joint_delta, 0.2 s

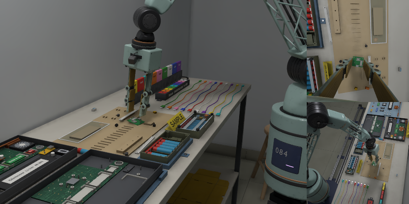R joints 30 29 116 -9 30 -39, 612 -373 891, 4 -11 -99, 27 -95 12, 47. Torso joints 15. Base. Camera 1403 695 1299, -61 -74 -28, -78 63 2

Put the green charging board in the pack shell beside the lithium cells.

R502505501481493514500 B500500500
